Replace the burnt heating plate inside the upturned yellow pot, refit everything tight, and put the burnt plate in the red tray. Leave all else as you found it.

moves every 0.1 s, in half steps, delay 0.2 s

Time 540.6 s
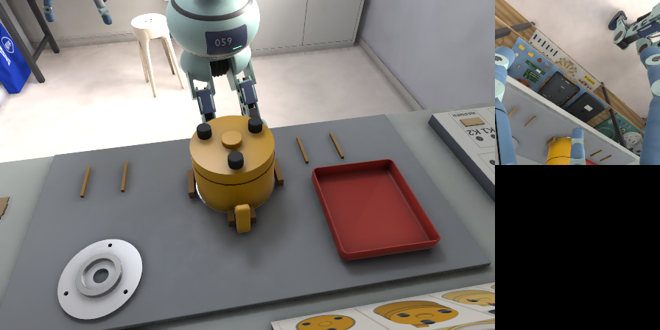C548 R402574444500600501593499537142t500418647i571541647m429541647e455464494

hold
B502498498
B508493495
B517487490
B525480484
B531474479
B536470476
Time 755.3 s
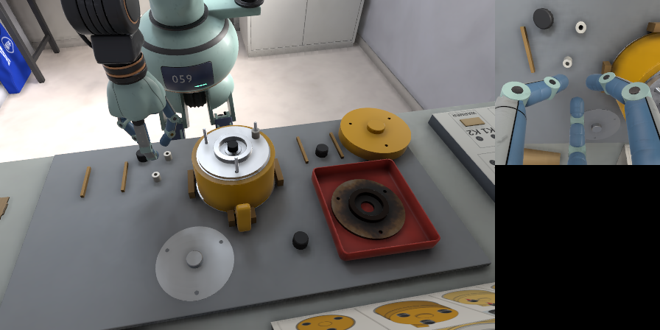C548 R451608357501600500594499465025t500479646i517510646m482510647e451478412

R496536501
R499518501
hold
hold
hold
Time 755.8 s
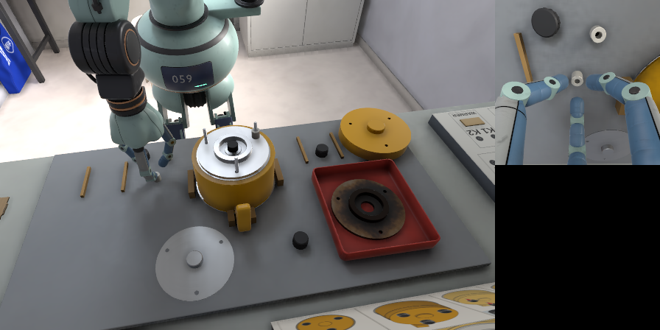C548 R450617357501600500594499465025t500479646i517510646m482510647e451483408

R501508499
R500518497
R499522499501500501500
R499520501
R500516500
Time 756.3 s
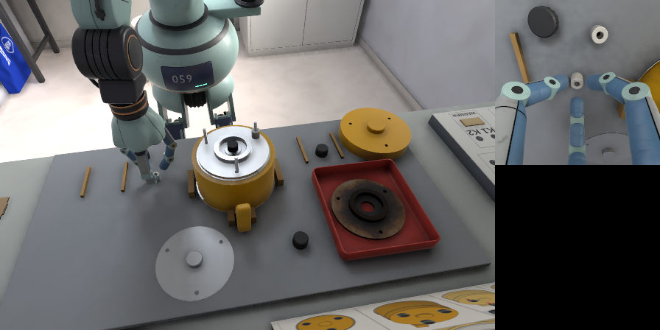C548 R449620357500600500594500465025t500479646i517510646m482510647e451485406

R500512500
hold
R500502500
hold
hold
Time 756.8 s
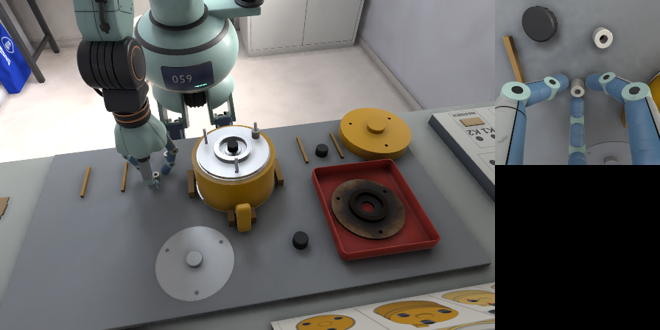C548 R449623357500600500594500465025t500479646i517510646m482510647e451487404

Rt500505500i496498500m505498500
hold
Rt500505500m505498500
Rt500505500i496498500m505497500
Rt500505500i496498500m504497500
Rt500501500i496498500m501499500
Rt500503498i497498498m504497497
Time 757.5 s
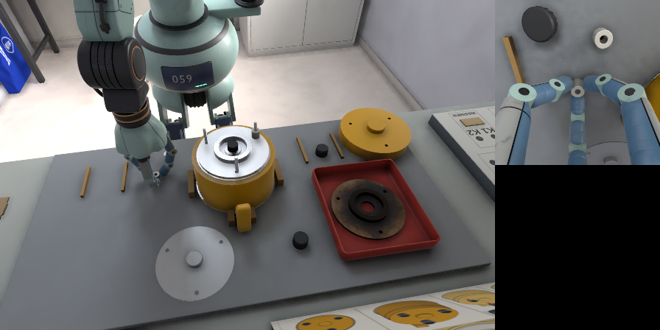C548 R449623357500600500594500465013t500486647i513508647m488507647e451487404

Rt500506496i493496495m509495494
R500500500m509495495
R500494500i493496496
R501484499m507496497
R503470500
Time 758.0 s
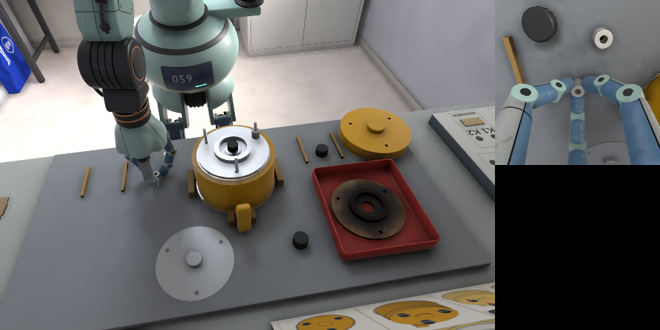C548 R449622357500600500594500465011t500487646i512507646m489507646e451486404

R507458499m507496496
R519442494
R533430488
R552426482
R569428477500500500500t500506497i492495496m508495496
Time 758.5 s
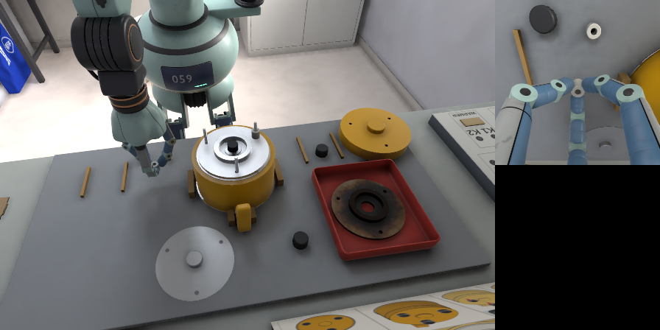C548 R453611356500600500594500465011t500487646i512507646m489507646e453479412

R580434472t500507497i491495495m509495495
R587442471t500508497i490494495m510494495
R593452468
R593464468
R583476472t500508496
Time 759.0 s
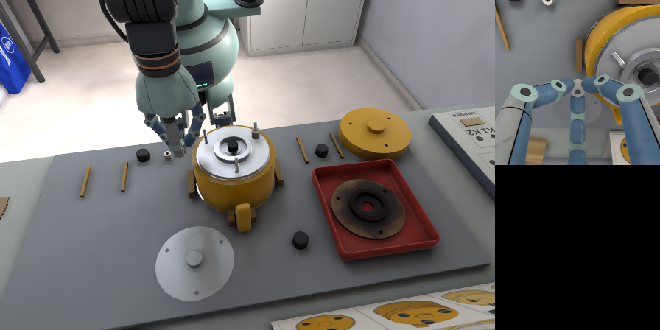C548 R473592349499600500594501465010t500487646i512507646m489507646e461476416

R567488475t500506497i492495496m508495496
R547502483m507496496
R531510490t500505497i493496496
R514508495
R504502499499498499500
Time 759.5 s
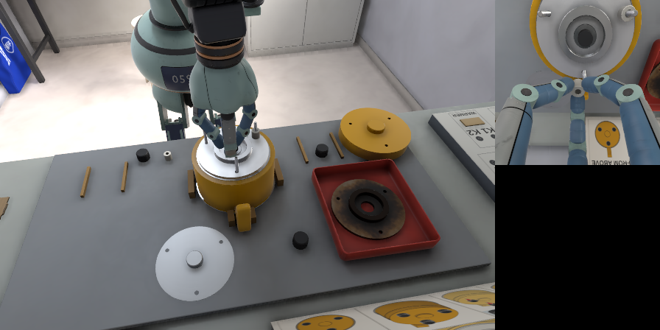C548 R492589342499600500594501465011t500487646i512507646m489507646e468481413

R500500500
hold
hold
R499502499
R497502497
R499504496
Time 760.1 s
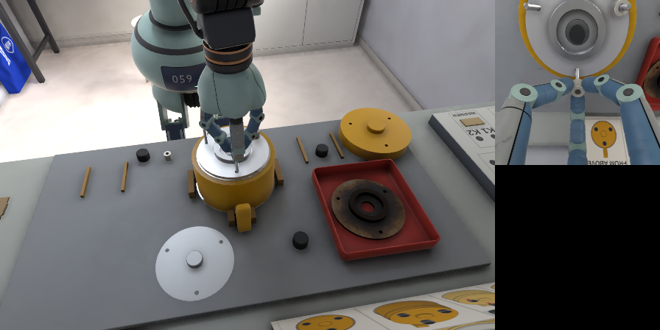C548 R493590342500600500594500466011t500487646i512507646m489507646e468481412

R499506499
R500510500
R500512500
R500512500
R500510500
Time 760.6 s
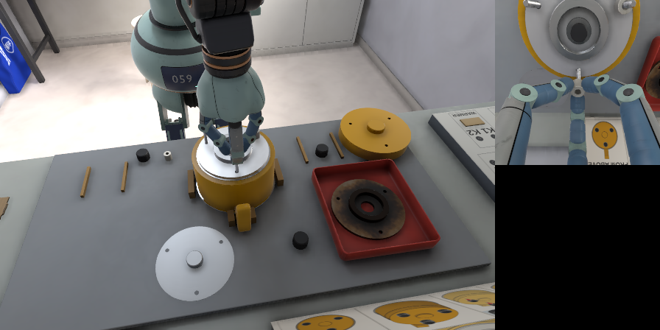C548 R493592342500600500594500466011t500487646i512507646m489507646e468482411

R500510500
R500512500
R500512500
R500510500
R500510500
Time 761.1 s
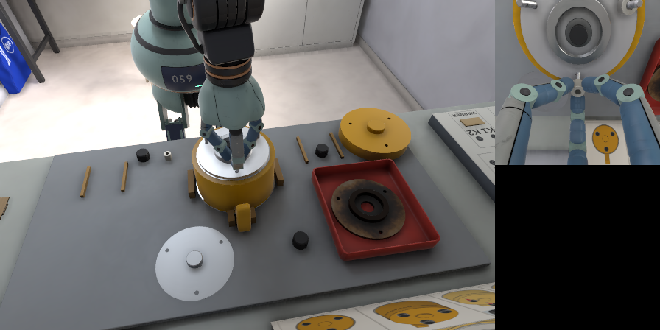C548 R493595342500600500594500466011t500487646i512507646m489507646e469483410

R500512500
R500512500
R500512500
R500510500
R500510500
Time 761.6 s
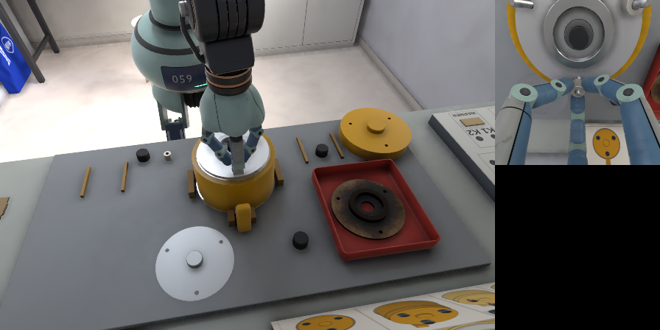C548 R493598342500600500594500466011t500487646i512507646m489507646e469485409

R500508500
R500506500
R500504500
R500504500
R500504500
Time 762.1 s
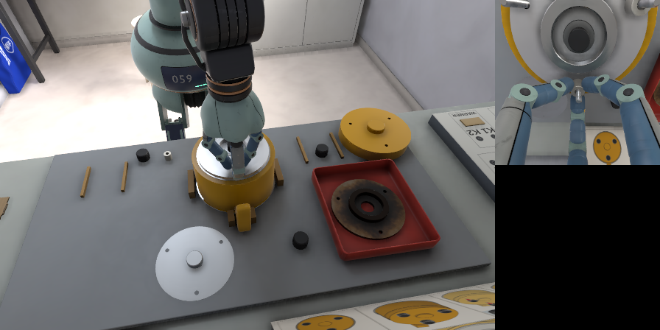C548 R493600342500600500594500466011t500487646i512507646m489507646e469485408

R500504500
R500504500
hold
R500506500t500507498i492494496m508495496
R500500500t500508497i490493495m509494495
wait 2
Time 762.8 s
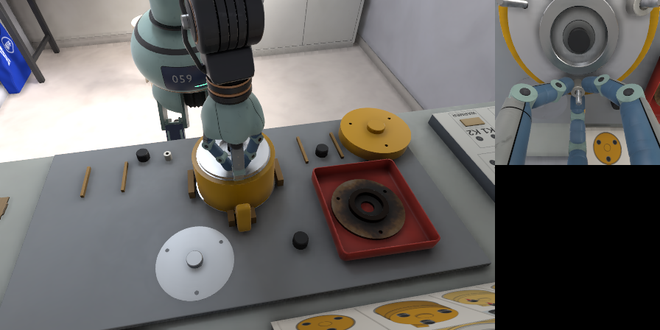C548 R493600342500600500594500466011t500487646i512507646m489506646e469486408

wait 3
Rt500504498i495497497m505497498
R500500500t500500501i499500500m501500500
Rt500498500i502501500m498501500
R500498500t500496500i504502500m496502500
R500494500t500494499i505503499m494503499
R501488499i504503500m495503500
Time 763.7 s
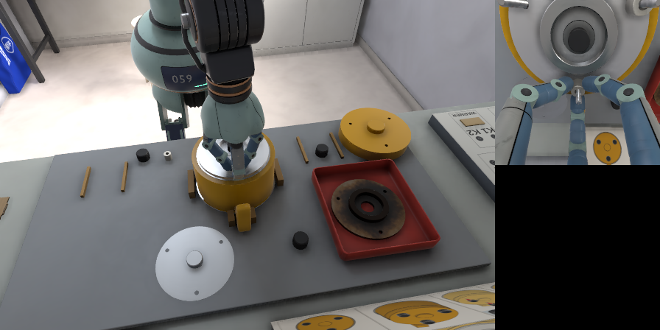C548 R493600342500600500594500466015t500484647i514508646m487508646e469485408

R501478499t500497500i502501501
R497468503
R484462512
R469462523
R451464538
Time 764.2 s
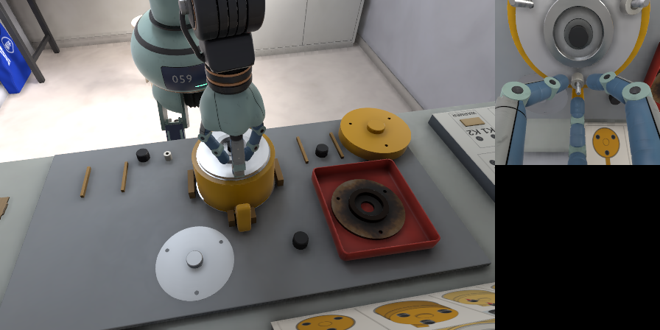C548 R491593343500600500594500466025t500480646i518510647m482510646e468482412

R435468550
R426478558
R422490560i500501500
R422506560
R424522560
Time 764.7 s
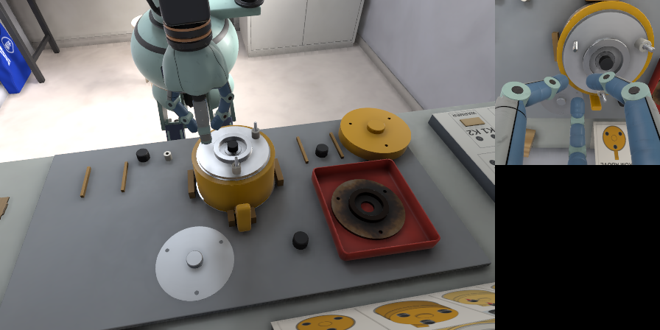C548 R474586356500600499594499466025t500480646i518510647m482510646e459470424

R430544554
R439562546
R455578534
R469584523
R481580515
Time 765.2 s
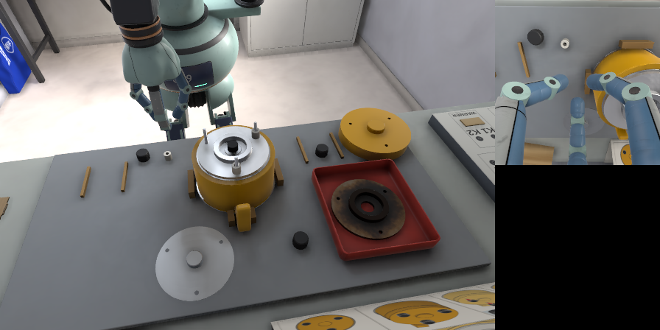C548 R457597369501600500594499466025t500479647i518511647m482510646e453470425

R490566507
R496548501
R499534501
R499518501
hold
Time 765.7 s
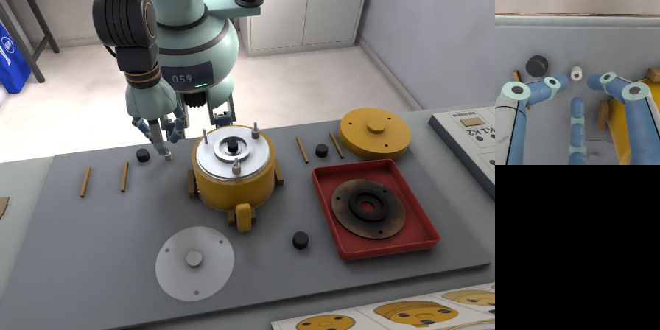C548 R453615371500600500594500466025t500479647i518511647m482510646e453477414

R500500500
R501500499500498500500
hold
R500500500
R500502500
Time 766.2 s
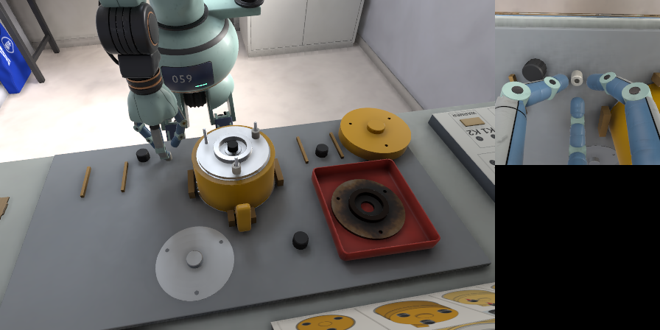C548 R453617371500600500594500467025t500479647i518511647m482510646e453478414

R499508501
R499516501
R499522499
R499522499
R500516500
R500512500
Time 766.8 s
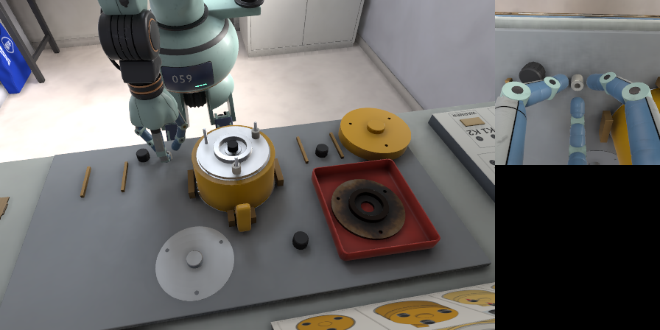C548 R453621371500600500594500467025t500479647i518511647m482510646e453480410

R500506500
hold
hold
Rt500505500i495497500m504498500
hold
Rt500505500i495497500m504498500
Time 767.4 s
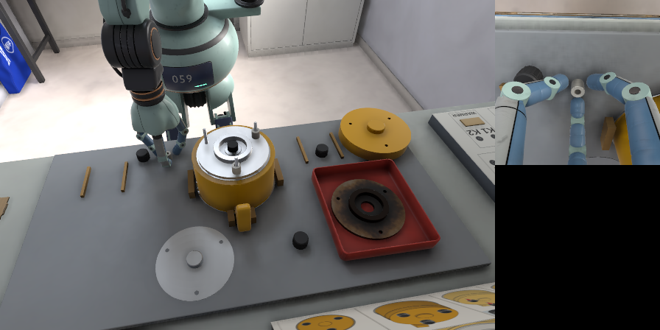C548 R453623372500600500594500467025t500480647i518511647m482510646e453481409

Rt500505500i495497500m504498500
Rt500505500i495497500m504498500
Rt500500499i499499499m504497500
Rt500502499i496497498m502498499
Rt500506497i492495495m506496496
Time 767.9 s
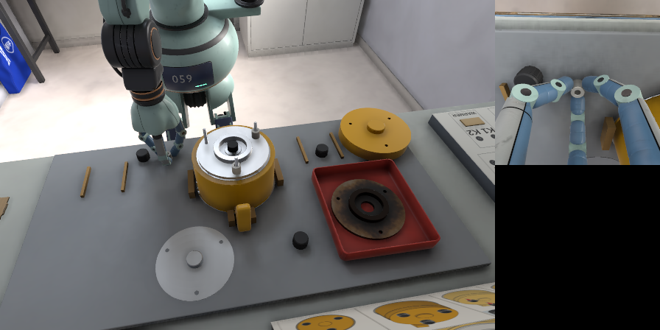C548 R453623372500600500594500467013t500486647i512507648m488507647e453481409

Rt500508497i490494495m507496496
hold
R500496500
R500490500i492494496
R501480501
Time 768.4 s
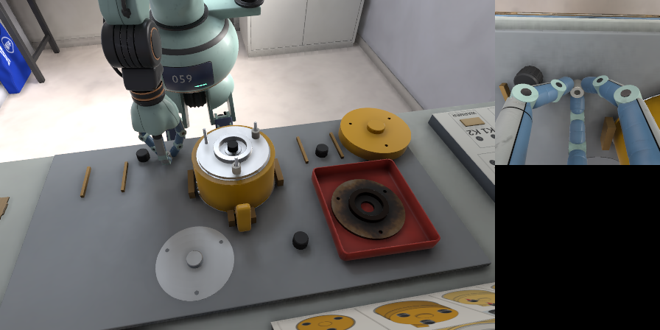C548 R453623371500600500594500467011t500486647i511507647m488507646e453481410

R504466499
R510452496
R519440491
R532432484
R545424480i491494495m508496496
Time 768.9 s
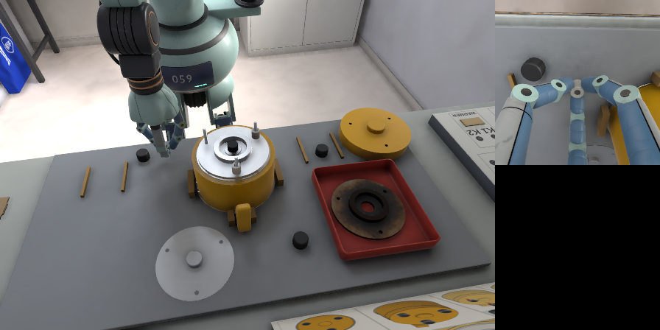C548 R454613371500600500594500467011t500486647i511507647m488507646e453475417

R556424475t500508496i490493494m509496495
R560430471t500509496i489492494m510495495
R560444471i489492493m510494494
R555458474
R543476479
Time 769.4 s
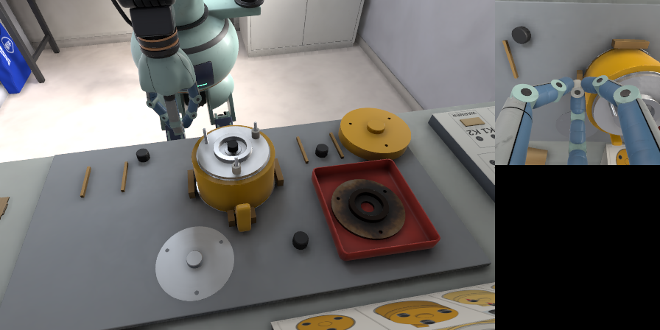C548 R468594364500600500594500467010t500487647i511507647m489507646e458469426

R532496484t500508496i491493495m508496496
R519506491t500507497i493494496m506497497
R507504496
hold
Rm506496497
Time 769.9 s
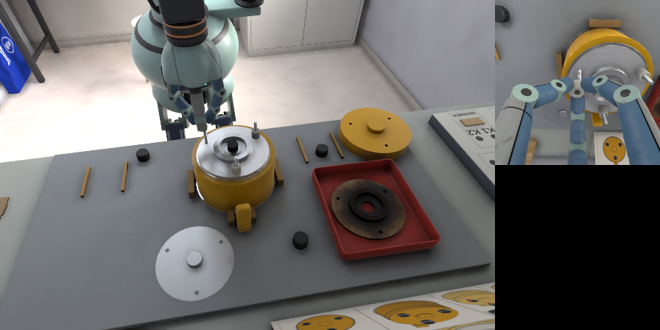C548 R478590360500600500594500467011t500486647i511507647m489507646e461471424

R500500500500502500500
hold
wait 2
R500502500
R500504500
R500506500
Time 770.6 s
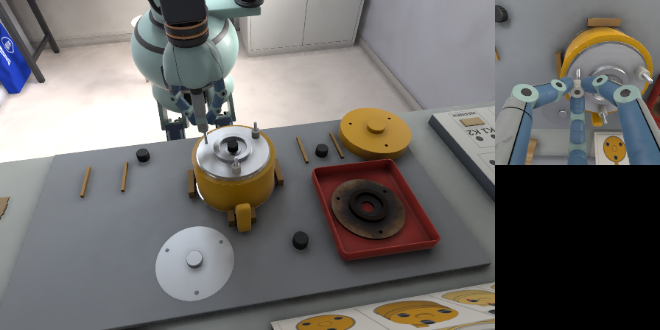C548 R478590360500600500594500466011t500486647i511507647m488507646e461471424

R500508500
R500510500
R500510500
R500510500
R500512500
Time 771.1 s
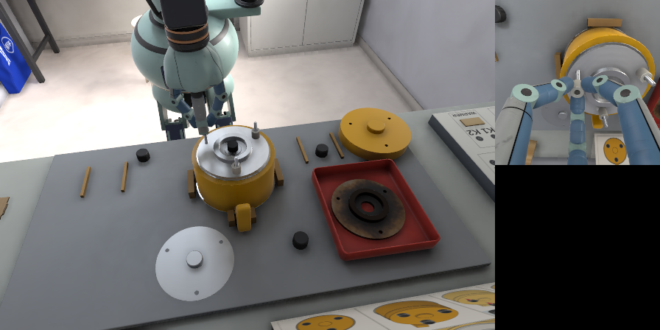C548 R478592360500600500594500466011t500486647i511507647m488507646e461471423

R500512500
R500512500
R500510500
R500510500
R500512500
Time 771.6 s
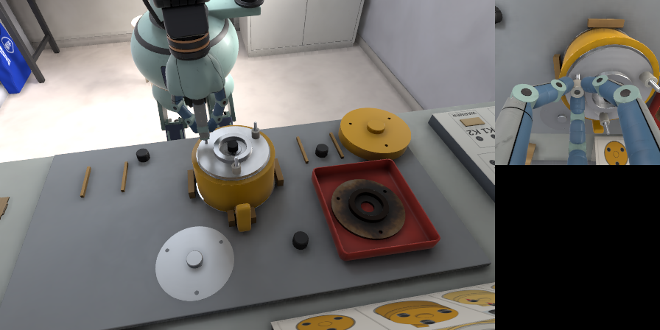C548 R478595360500600500594500466011t500486647i511507647m488507646e461473421

R500512500
R500510500
R500510500
R500510500
R499510499
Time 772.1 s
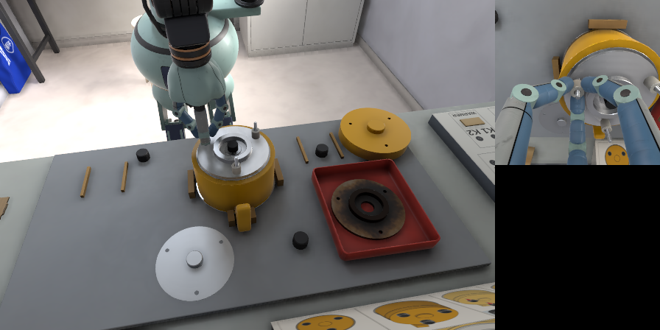C548 R478599360500600500594500466011t500486647i511507647m488507646e462474420

hold
R500504500
R500504500
R500504500
R500504500i492493495
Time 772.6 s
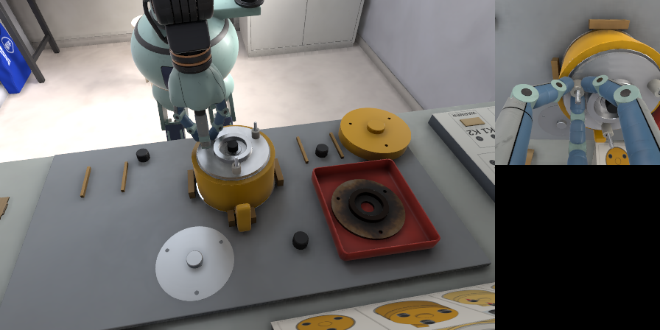C548 R478600360500600500594500466011t500487647i512507647m488507646e462475419

R500506500t500508496i491492494m507495496
R500500500t500509495i490492493m508494495
Rt500510495m509494495
hold
hold
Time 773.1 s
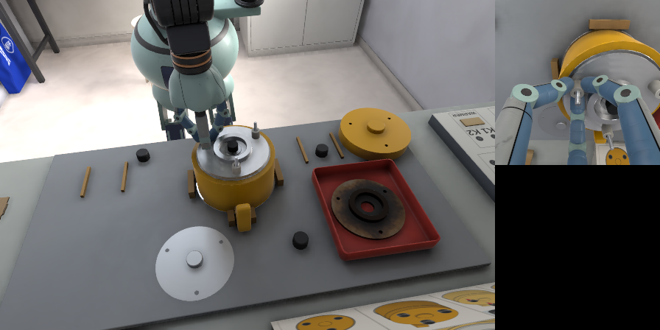C548 R478600360500600500594500466010t500487646i511506646m489506646e462475419

hold
hold
Rt500507497i493494496m506496497
Rt500502499i498498499m502499499
R500498500t500499500i501501500m499501500
Rt500497500i503502500m497502500
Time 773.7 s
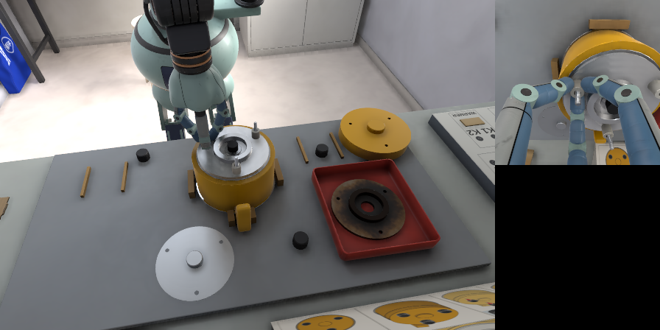C548 R478600360500600500594500466011t500487646i512507647m488507646e462475419

Rt500495500i505503500m495502500
Rt500487499i512506499m489506500
Rt500489500i509505500m491505500
Rt500493500
hold
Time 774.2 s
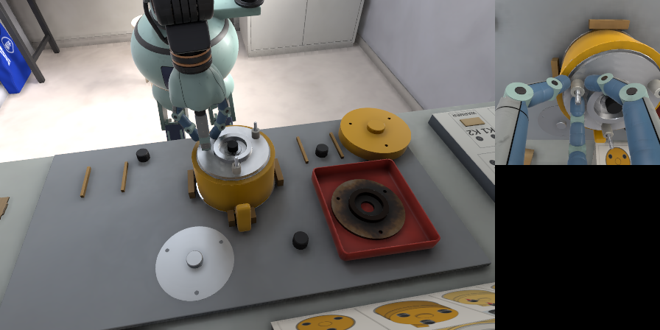C548 R478600360500600500594500466030t500477646i520511646m481511646e462475419

hold
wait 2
R500498500
R500494500
R500488500
R500478500
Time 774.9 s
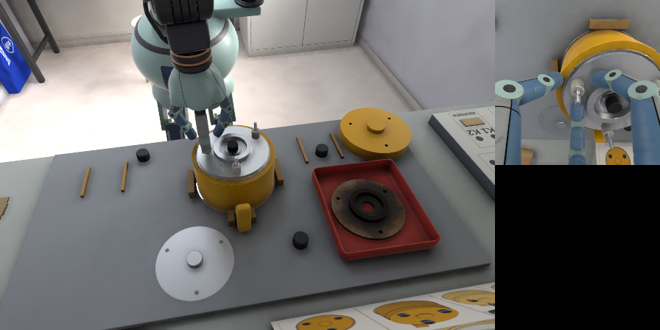C548 R478599360500600500594500466038t500473647i523513647m477513646e462474419

R500468494500498500500
R499464479500492500500
R497466459500486500500
R494482432500482500500
R492500409500478500500
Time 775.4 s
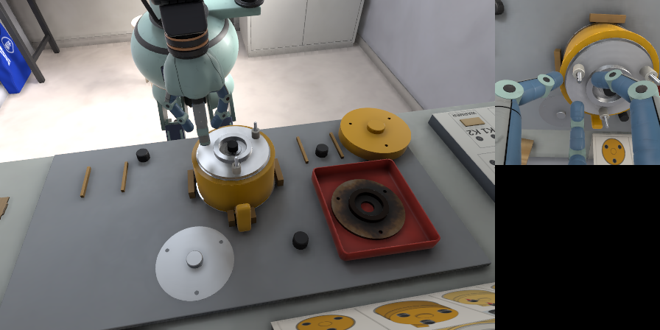C548 R477591354500600500596500473038t500473647i523513647m477513646e461473421

R492516398500474500500
R494528396500474500500
R494542402499476501500
R493552408497476500500
R494562418497476500500
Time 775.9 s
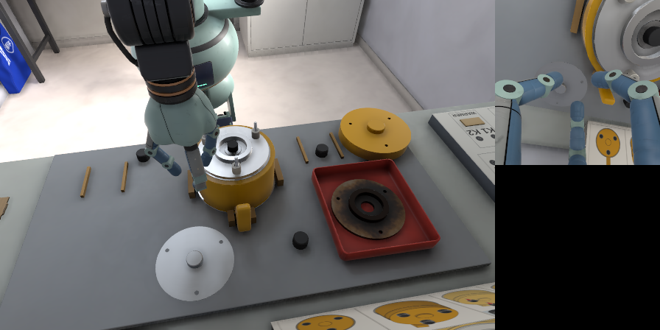C548 R476597329500600501600500494038t500473647i523513647m477513646e462490402

R494570429497474500500
R497570450497474500500
R500564470497476500500
R499550484497480500500
R500534494500486500500
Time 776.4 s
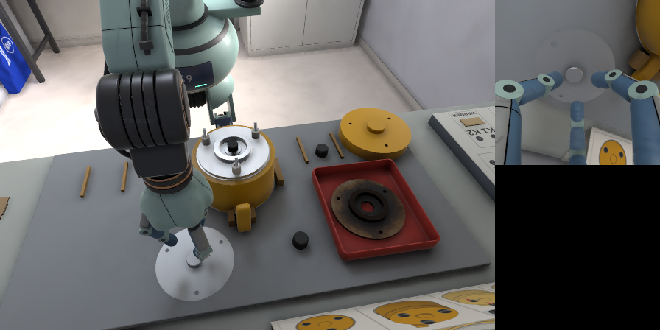C548 R475614312500600500598500518038t500473647i523513647m477513646e463511389

R500518497500492500500
hold
hold
hold
R500502500
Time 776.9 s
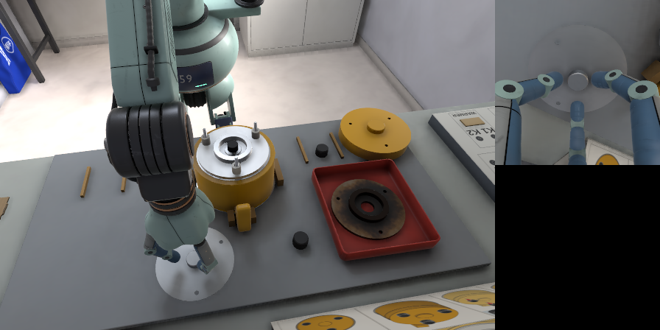C548 R475619311500600500597500525038t500473647i523513647m477513646e463515387

R501506499
R501510499499502499500
R501510501
R499510501
R500510500
R500510500
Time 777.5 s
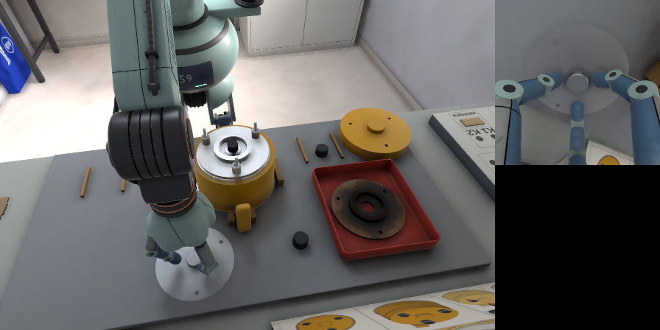C548 R475621312500600500597500524038t500473647i523513647m477513646e463516387

R500508500
R500506500
R500504500
R500504500
R500504500
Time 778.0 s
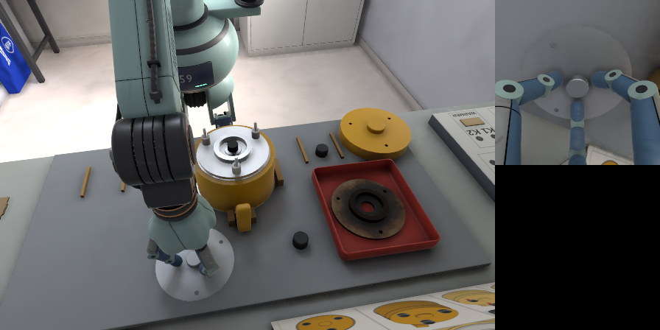C548 R475623311500600500597500524038t500473647i523513647m477513646e463517386

hold
R500504500
hold
R500500500
Rt500501500
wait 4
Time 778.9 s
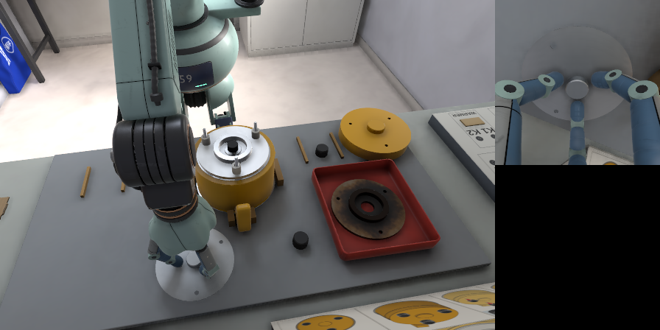C548 R475623312500600500597500524037t500474646i523513646m477513646e463517386

Rt500505500i496498500m503498500
hold
Rt500505500i496498500m503498500
Rt500505500i496498500m504498500
Rt500505500i496498500
Rt500499500i496498500m504498500
Ri500499500m501500501
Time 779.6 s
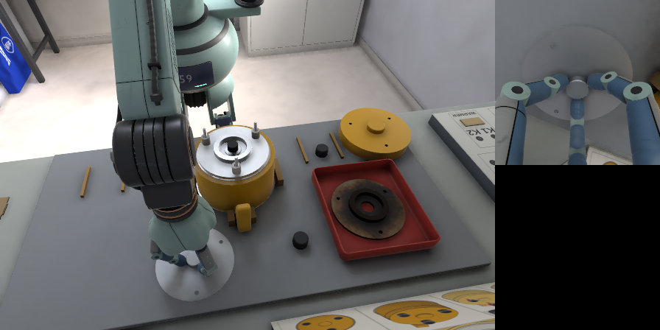C548 R475623311500600500597500524025t500480647i518511647m481511646e463517386

Rt500506498i495497498m505497498
Rt500512496i488494494m511494494
Rt500516494i483491491m516491491
R501498499t500514494i484490491
R501492499
R500482500
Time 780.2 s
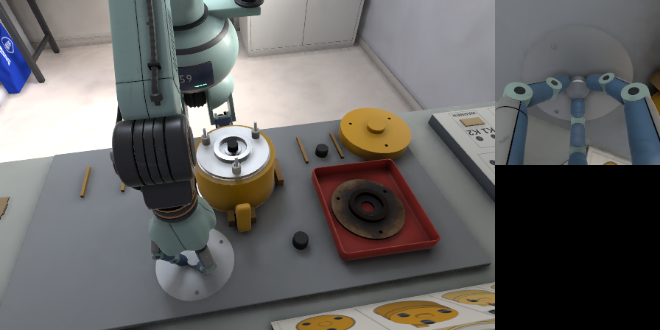C548 R475623311500600500597500524022t500482647i516510646m483510646e463517386

R499470501
R500454503
R501438504
R504424507
R505412514501498501500
